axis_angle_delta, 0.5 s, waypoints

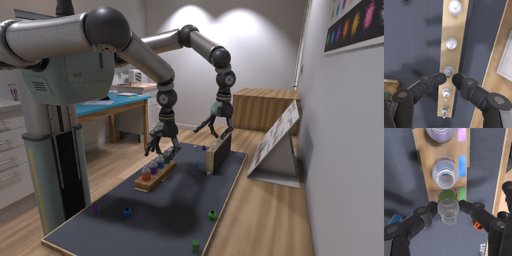R 418 75 79, -4 3 -100, -100 0 4, 24, tips 0 -21 144, 23 78 145, 0 20 146, -23 78 145. L 593 218 144, -6 -1 -100, 100 0 -6, 7, tips 0 15 144, 23 -99 133, 0 -10 145, -23 -99 133. Base. Camera 815 -634 440, -36 89 -29, 92 38 2

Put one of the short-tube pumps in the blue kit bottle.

right position: 0.0 0.0 0.0; gripper: 0.9; thumb: 0.0 1.0 -0.3; index: 0.0 0.0 0.0; middle: 0.0 -1.5 -0.5; ring: 0.0 0.0 0.0
left position: 0.0 0.0 -0.6; gripper: 1.2; thumb: 0.0 0.1 0.0; index: 0.0 -0.4 -0.4; middle: 0.0 -0.5 0.2; ring: 0.0 -0.4 -0.4
base: 0.0 0.0 0.0
